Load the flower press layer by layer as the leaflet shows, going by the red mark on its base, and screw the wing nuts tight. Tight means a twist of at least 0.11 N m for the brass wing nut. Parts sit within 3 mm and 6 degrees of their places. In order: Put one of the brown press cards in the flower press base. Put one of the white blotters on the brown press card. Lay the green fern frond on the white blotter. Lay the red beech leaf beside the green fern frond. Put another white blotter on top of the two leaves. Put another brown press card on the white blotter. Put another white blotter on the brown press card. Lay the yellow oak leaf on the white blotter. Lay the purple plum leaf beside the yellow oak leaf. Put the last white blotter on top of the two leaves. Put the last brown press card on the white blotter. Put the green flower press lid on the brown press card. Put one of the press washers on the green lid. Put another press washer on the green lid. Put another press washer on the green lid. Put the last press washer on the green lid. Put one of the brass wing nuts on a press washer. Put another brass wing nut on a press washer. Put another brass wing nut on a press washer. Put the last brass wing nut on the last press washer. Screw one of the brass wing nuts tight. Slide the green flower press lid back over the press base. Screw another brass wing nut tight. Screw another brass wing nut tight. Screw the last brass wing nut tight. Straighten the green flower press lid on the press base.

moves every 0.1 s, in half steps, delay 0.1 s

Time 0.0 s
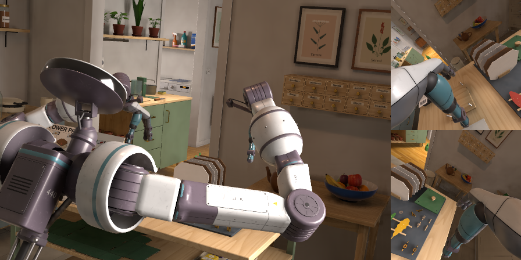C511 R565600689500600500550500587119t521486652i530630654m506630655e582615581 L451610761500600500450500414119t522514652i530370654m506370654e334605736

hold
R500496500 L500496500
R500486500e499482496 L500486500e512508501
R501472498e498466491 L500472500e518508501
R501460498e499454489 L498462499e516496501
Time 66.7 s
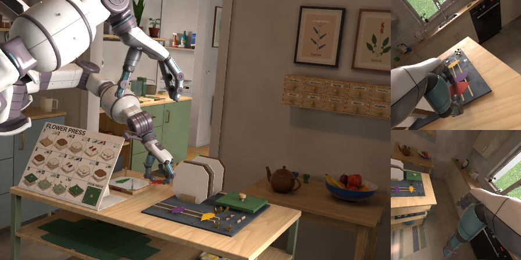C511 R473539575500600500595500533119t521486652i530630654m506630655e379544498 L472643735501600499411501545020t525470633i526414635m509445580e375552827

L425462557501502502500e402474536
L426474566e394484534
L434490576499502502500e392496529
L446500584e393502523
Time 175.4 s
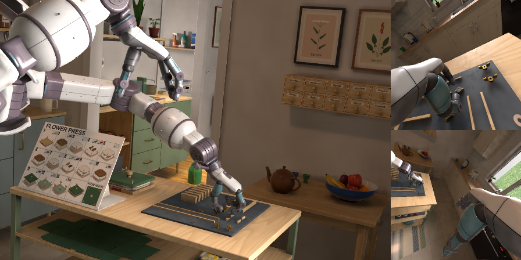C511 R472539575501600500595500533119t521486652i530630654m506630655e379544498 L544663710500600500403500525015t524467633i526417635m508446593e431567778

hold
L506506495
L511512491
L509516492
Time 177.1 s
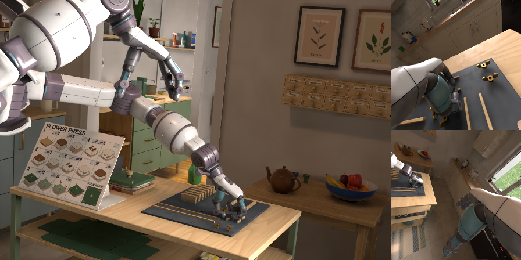C511 R473539575500600500595500533119t521486652i530630654m506630655e379544498 L546668708500600500403500524007t524462633i526422635m509446593e432570774

Lt500499500i501505500
Lt500497500i501505500
Lt500496500
Lt500496500i500505500
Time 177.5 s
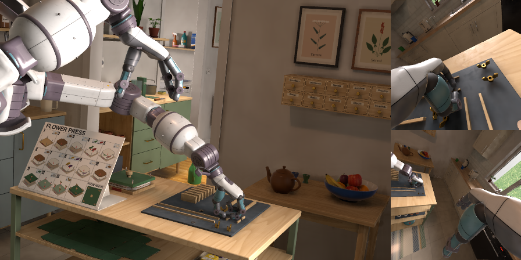C511 R473539575500600500595500533119t521486652i530630654m506630655e379544498 L546668708500600500403500524003t524460633i527427635m509446593e432570774

Lt500499499i500501499
Lt500498498i500502498m500500496
hold
Lt501497499i501504499m500500496
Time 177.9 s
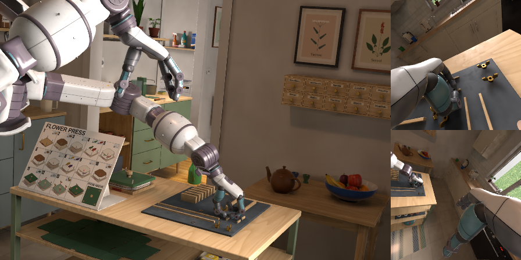C511 R473539575500600500595500533119t521486652i530630654m506630655e379544498 L546668708500600500403500524001t524459633i527429634m509445590e432570774

Lm500500496
Lm500500496
Li500503499m500500496
Lm500500496
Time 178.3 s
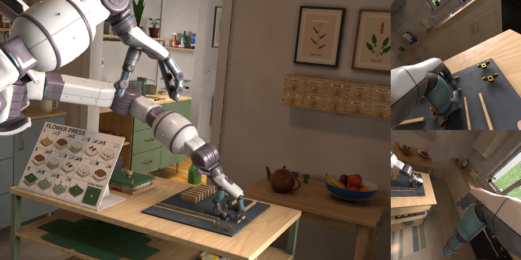C511 R472539575501600500595500533119t521486652i530630654m506630655e379544498 L546668708500600500403500524001t524459633i527429635m509445585e432570774

L500494500
L499482502m500499497
L493458510
L479442523
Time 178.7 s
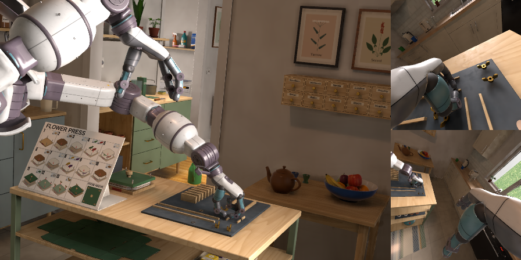C511 R473539575500600500595500533119t521486652i530630654m506630655e379545498 L545666709500600500403500524001t524459633i527429635m509445582e432568777

L460444544498498499500e465456561
L441462566e453460576
L434474576499498502500e443470581
L431484578e439478580
